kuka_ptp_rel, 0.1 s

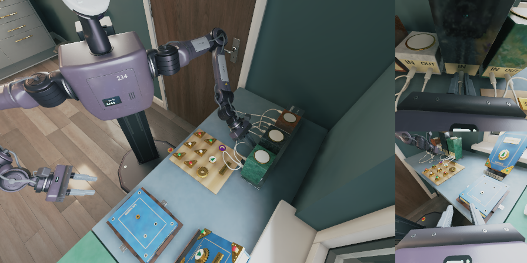R joints 83 98 -92 131 -38 30 -121, 382 -192 167, 22 79 -58, 96 -27 0, 40. L joints 97 113 -136 124 6 -38 -94, 420 501 47, 73 37 -57, 45 -89 0, 12. Torso joints 675. Base. Camera 769 46 835, -54 25 -80, 41 91 0

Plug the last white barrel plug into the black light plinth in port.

R: PTP_REL {A1 0.00, A2 -0.05, A3 0.01, A4 -0.02, A5 -0.01, A6 -0.02, A7 0.03}
L: PTP_REL {A1 -0.19, A2 -0.62, A3 0.42, A4 -0.47, A5 -0.39, A6 0.01, A7 0.70}
L: GRIP(0.2)
